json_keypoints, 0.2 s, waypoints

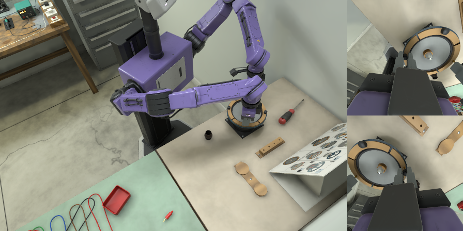R 520 25 127, 0 0 -100, 45 -89 0, 13. L 452 174 127, 1 0 -100, 43 -90 1, 13. Base. Camera 743 -567 1000, -45 39 -80, 75 65 -10
{"right": {"points": [519.3, 25.1, 246.7, 512.3, 39.4, 126.7, 527.1, 10.0, 126.8]}, "left": {"points": [451.8, 174.3, 246.5, 459.6, 159.0, 126.6, 445.3, 188.7, 126.4]}, "base": [0.0, 0.0, 0.000]}

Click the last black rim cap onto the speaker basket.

{"right": {"points": [521.4, 26.5, 241.6, 517.3, 35.8, 121.6, 526.5, 18.0, 121.6]}, "left": {"points": [447.8, 171.4, 241.4, 453.0, 162.1, 121.4, 443.9, 179.9, 121.3]}}
